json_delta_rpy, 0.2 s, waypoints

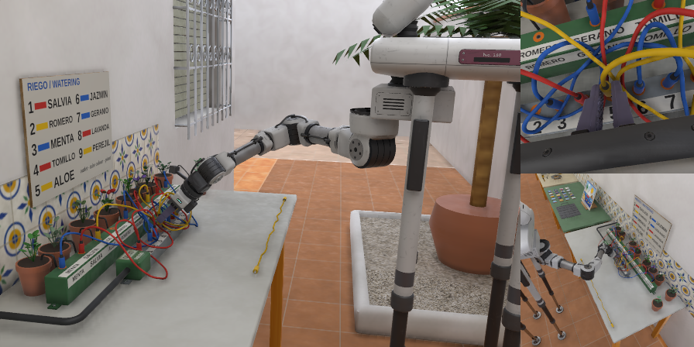R 850 99 82, 69 11 -71, 16 -99 1, 12. Base. Camera 89 1435 592, 31 -92 -23, -95 -32 2

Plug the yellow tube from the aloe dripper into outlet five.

{"arm": {"position": {"x": 0.2, "y": -3.2, "z": -7.0}, "grip": 0.00}}
